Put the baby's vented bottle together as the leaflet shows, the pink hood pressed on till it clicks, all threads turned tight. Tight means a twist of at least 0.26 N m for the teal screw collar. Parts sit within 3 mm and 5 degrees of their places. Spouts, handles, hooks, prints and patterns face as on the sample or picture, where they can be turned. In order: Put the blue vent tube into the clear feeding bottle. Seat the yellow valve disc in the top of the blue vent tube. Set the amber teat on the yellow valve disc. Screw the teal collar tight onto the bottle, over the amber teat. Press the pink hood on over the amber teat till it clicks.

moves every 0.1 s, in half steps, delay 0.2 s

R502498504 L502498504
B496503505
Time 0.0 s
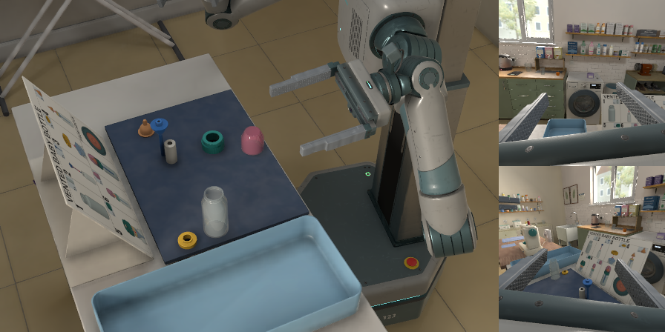C547 R459768631474507404405519526128e477841729 L513736495407507464464481591128e598806487

B487511516
B475521531
B464529545
B457534553
R508496496 B455535555
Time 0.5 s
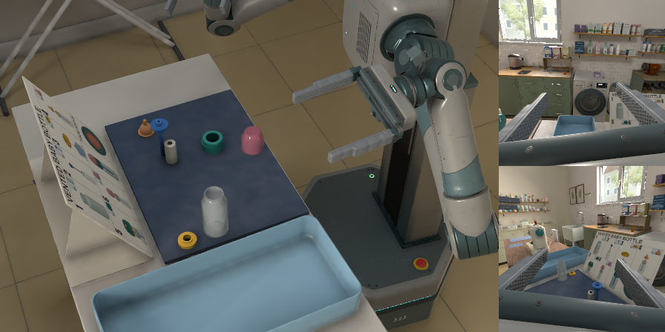C547 R471768616483507402404519518128e482840714 L535736485410507457456481588128e622806483

B459532550
B467525541
L489496509 B479516527
B491507512
hold
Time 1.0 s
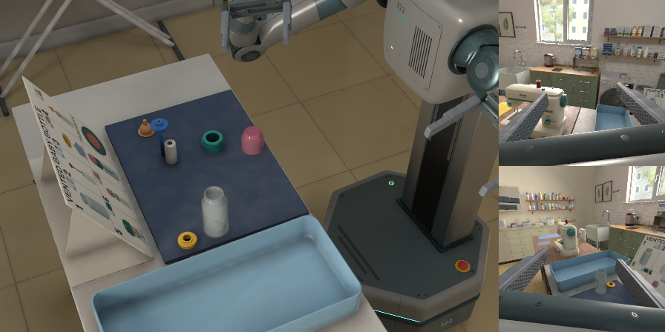C547 R504767587498507400402518503128e496841687 L588736467418507443443481580128e671806481

hold
hold
hold
hold
hold
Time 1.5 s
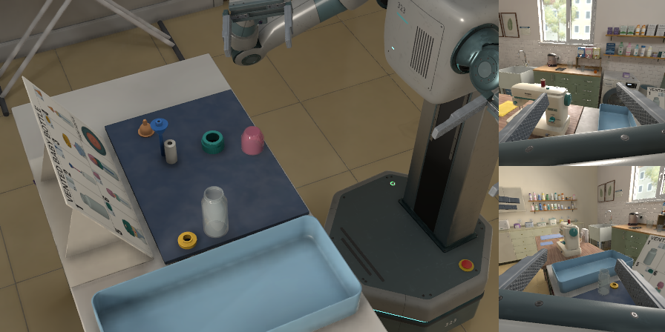C547 R503768587499507400402519503128e496841686 L587736467418507443442481580128e672806481

hold
hold
hold
hold
L479516513500504497460
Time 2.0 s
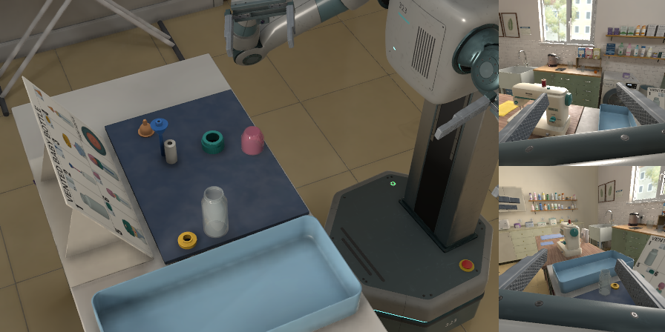C547 R503768587499507400402519503128e496841686 L588736467418507443442481580128e672806481

L453534527501508496460
L423558537501512493460
L405572542501516490488
L395582544500520489500
L394586545501522487500
L392588549501524487500
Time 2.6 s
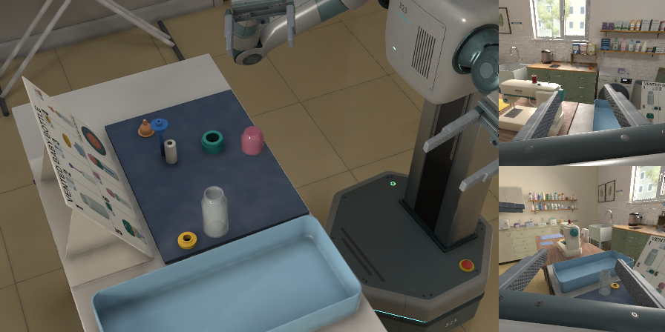C547 R503768587499507400402519503128e496841686 L576745472415511448447483583083e671809481

L392588552501524487500
L392586555500524486500e487498493
L394586556500524486500
L397586556498526484500
L398588558498526484500
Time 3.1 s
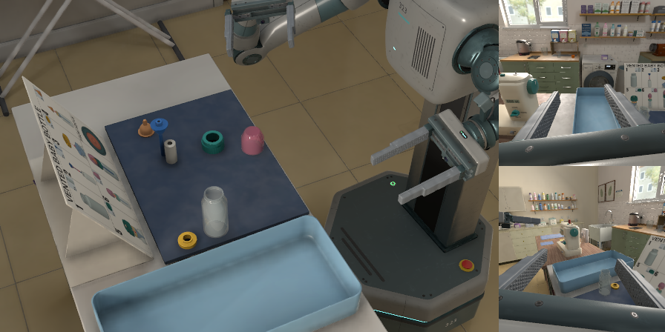C547 R503768587499507400402519503128e496841686 L554763481410519462459487590083e667810481

L397588559498528484500
L397588559497528486500
L398588560497528486500
L398588560497526486500
L400586562497526486500
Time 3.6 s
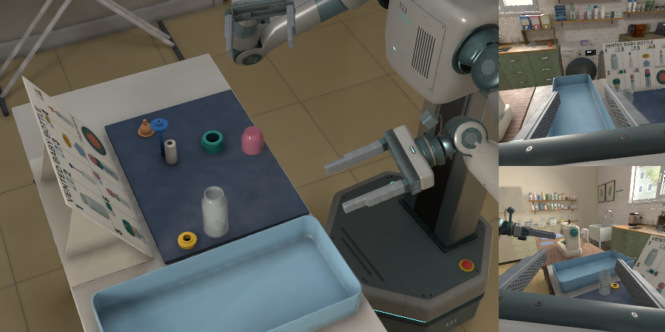C547 R503768587499507400402519503128e496840686 L533781492407529478474492596083e655815480

L400586562497526486500
L401586563495526487500
L401588563495526487500
L402588562495524487500
L402588562494524489500
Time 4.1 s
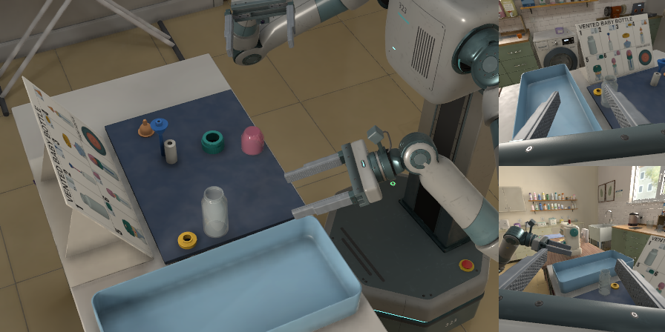C547 R503768587499507400402519503128e496840686 L513799504408538494491495600083e636825483

L405586559494522489500
L411582556496520490500
L422570547496516493500
L436556536497512494500
L460534522497508497500
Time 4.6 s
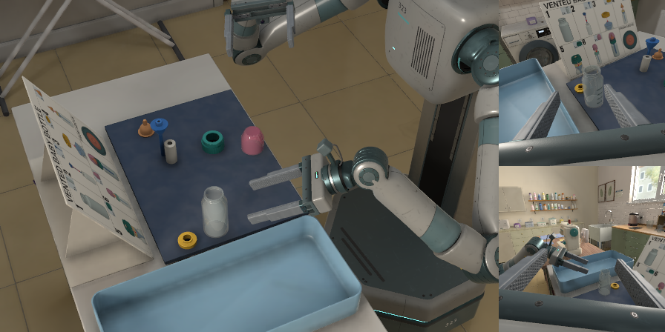C547 R503768587499507400402519503128e496840686 L495815514410544506506499600083e623832488

L480516512
L494506506
hold
hold
hold
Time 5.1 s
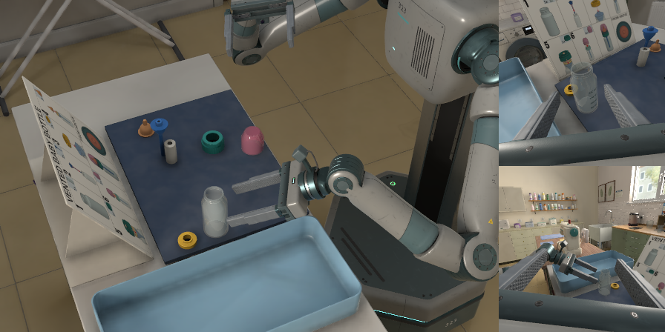C547 R503767587499507400402519503128e496840686 L486823519412546510511500599083e616835491

hold
hold
L503494503
hold
hold
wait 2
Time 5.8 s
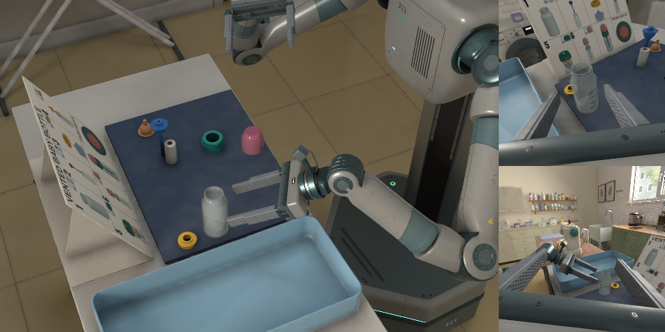C547 R503768587499507400402519503128e496840686 L486823519412547510511500599083e615835491

R476510496507506501460 L492506503
R449524493517514502460 L478514506
R422540489527522504460 L456528511
R408552489534528505460 L440536514
R404556491538530503466 L440536517
R406556491540532502500 L449530515
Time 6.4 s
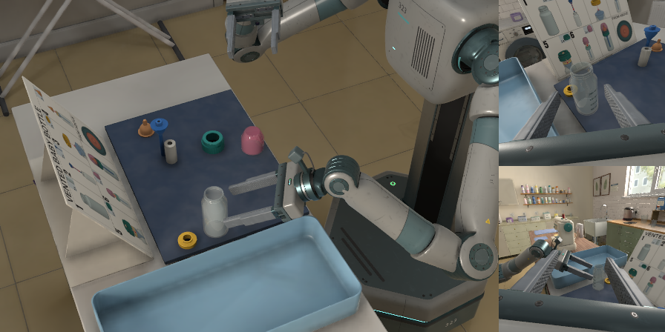C547 R495772585491516402402517511065e493836687 L482826519412547510511500599083e611837494

R409554491540532499500 L466520509
R414554492540532496500 L479512508500500500464
R414554492541530495500 L490506502
R414554492539530493500 L496500504
R414554492539530491500 L500488508500502500500
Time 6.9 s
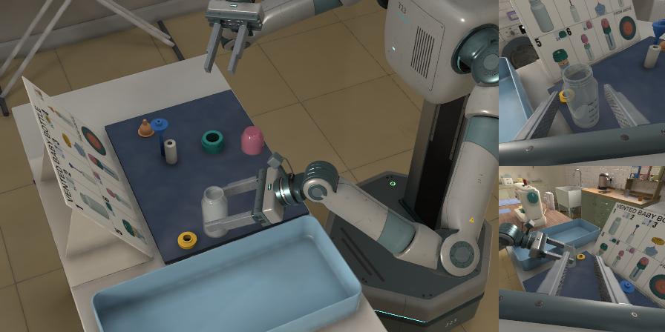C547 R476783583472542414407511536046e487825686 L473831521412547510512500599063e606839498

R415556494539530491500 L502478521500504500500
R412558494539530488500 L505472552500512500500
R412560494539530485500e479436469 L511476585500520500500
R412562494536528482500e480432472 L513486614500528500500
R412564494534528482500e480426481 L513496626500532500500
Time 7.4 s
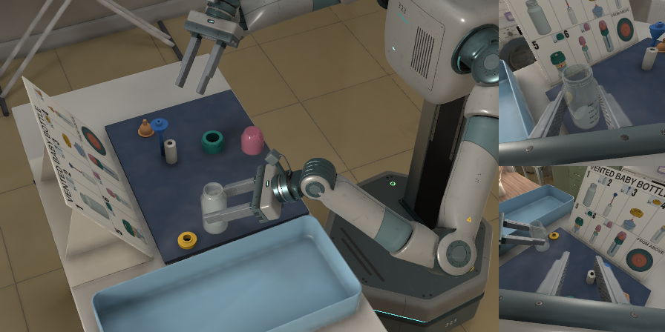C547 R458795581460565435417504555046e483814679 L473829526413547513515500599056e603838498

R424560496526524484500e485442481 L513506620500532500500
R440550496520518488500e492464479 L511512602500526500500
R465532499513510493500 L509518569500518500500
L507522539
hold
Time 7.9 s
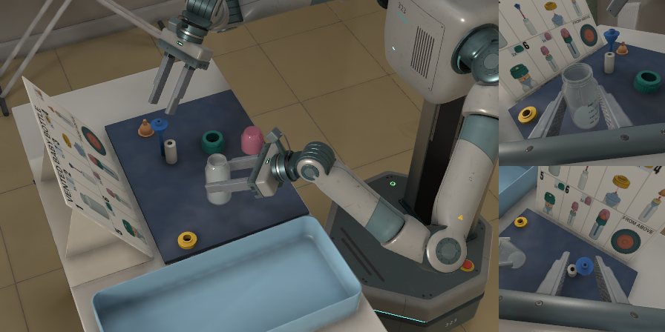C547 R442807580460581457427501569046e480804675 L475829548417547530534500594056e600839501

L504508507
L503504503500502500500
hold
hold
hold
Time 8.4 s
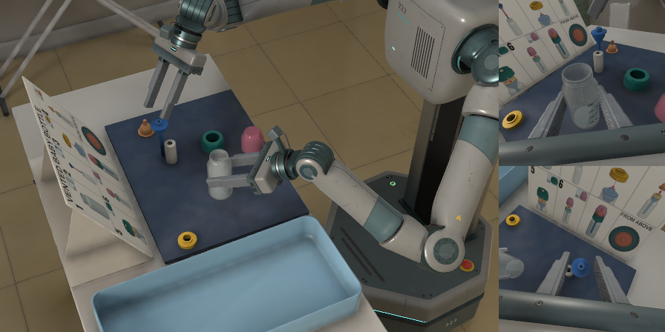C547 R441808580460582459428500570046e480803674 L475831551417547532536500593056e600841501

hold
hold
R503496503
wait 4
R501500501
R501506501
R501524501
R499540501
R499544501
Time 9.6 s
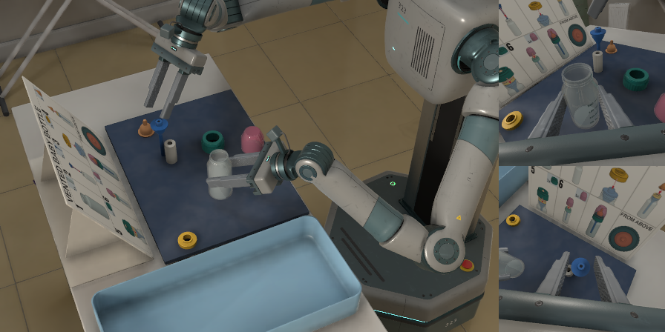C547 R441809580460582459428500570046e480804675 L475831551418547532537500593056e600840501

R499538501
R501524501
R501514501
hold
hold
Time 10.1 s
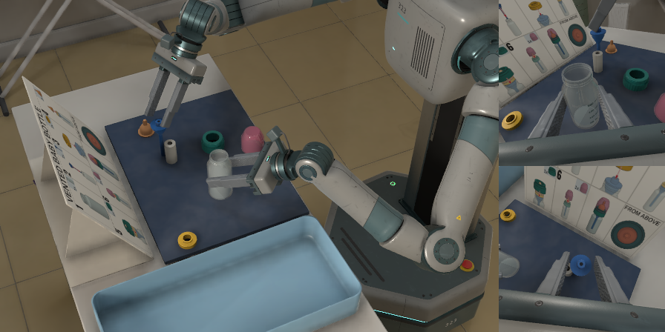C547 R441816580460582459428500570046e481808677 L475831551418547532537500593056e600840501

hold
R501498501500500500466
hold
hold
hold
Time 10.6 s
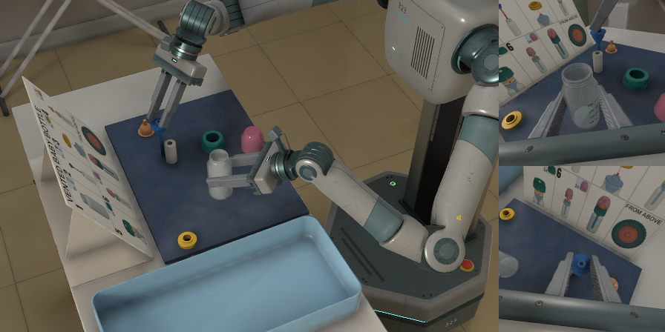C547 R441817580460582459428500570017e481808677 L475831551418547532537500593056e600840501

R501482501
R501456501
R503424500500498500500
R503396500500496500500
R513382493500494500500e487418473
R528382480500494500500e487400476
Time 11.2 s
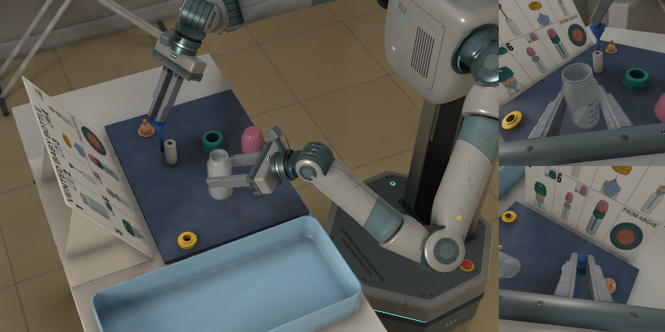C547 R441810580460582459428500569017e480802675 L475831551418547532537500593056e600840501

R550396462500494500500e490392476
R571412443499492501500e496404460
R587428431499492501500e500410456
R597444421499492499500e509430442
R601456420499492499500e513438435
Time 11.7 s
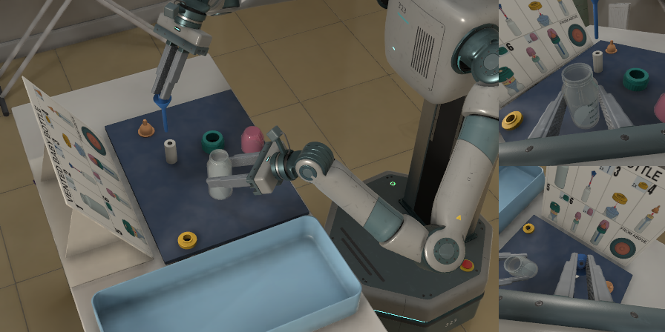C547 R448789573462582457425500566017e478783669 L475831551418547532537500593056e600840501

R605468415499492499500e517442430
R601476420500492500500e520450430
R594486424500492500500e521464432
R579496437
R558506453
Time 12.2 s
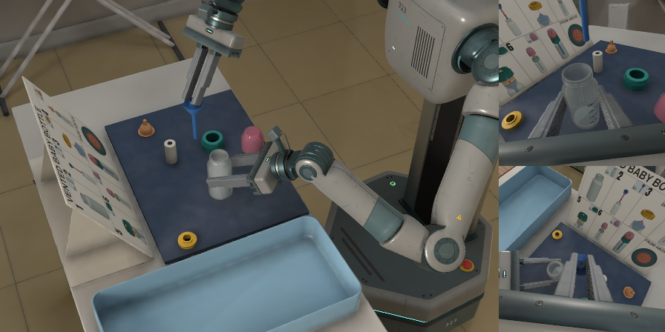C547 R468782557464582455422500562017e481771656 L475831551418546533537500593056e600840501

R538512472
hold
hold
hold
hold
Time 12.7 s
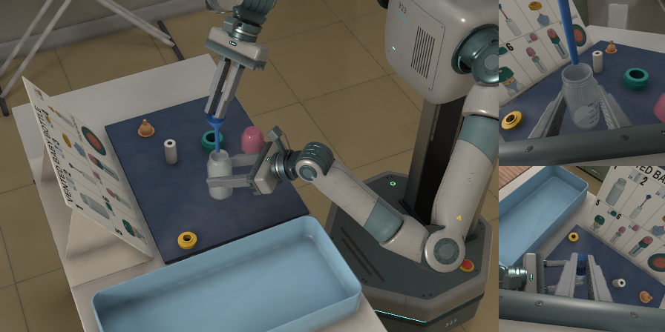C547 R478783549465582454420500561017e483771650 L475831551418547533537500593056e600840501

R500514503
R497530503
R497550503
R497562503
R500586503
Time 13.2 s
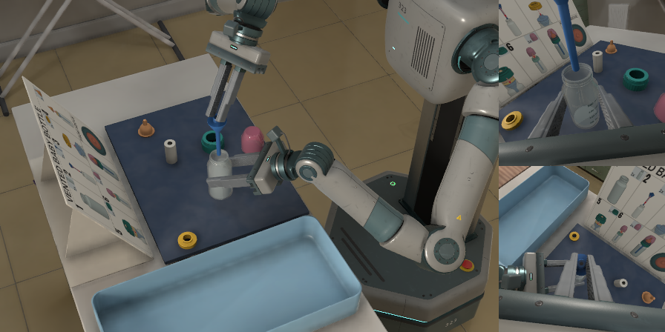C547 R478787548465582454420500560017e483774651 L475831551418547533537500593056e600840501

R501606501
R501606501
R503592503
R503566503
R503546503
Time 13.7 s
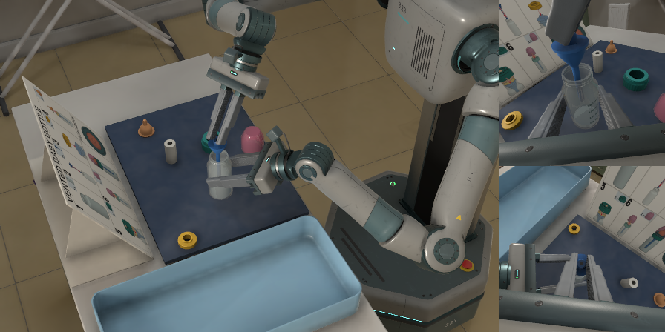C547 R477806548465582454420500561017e482786654 L475831551418547533537500593056e600840501

R501528501
R500516503500500500540
R500506503500500500540
R500502503500500500536
hold
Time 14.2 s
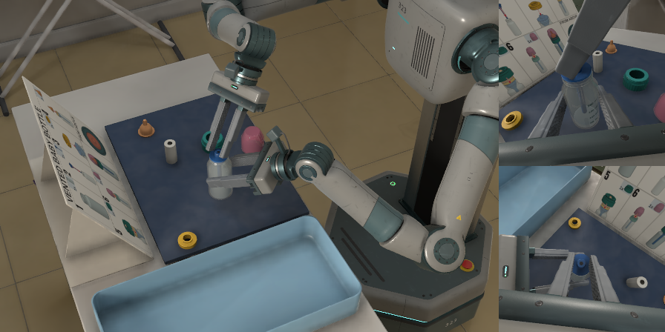C547 R477812549466582454420500560057e482790655 L475831551418547533537500593056e600840501

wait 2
R500498500
R496500490500498500500
R489502473500494500500
R476514447500490500500
R467528424500486500500
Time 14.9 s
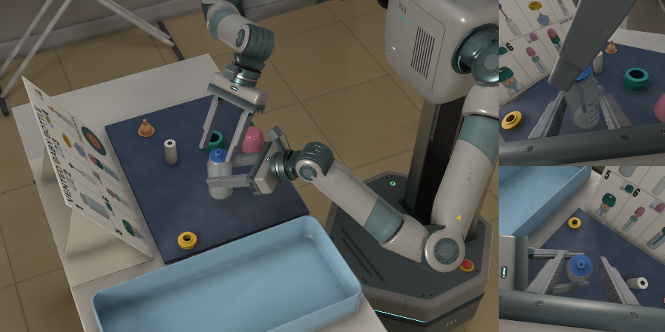C547 R477813547466582454420500560064e482790654 L476831551418547533537500593056e600840501

R458544408499482501500
R455554399499480501500
R454558398499478501500
R454560398499478501500
R458560405499480501500
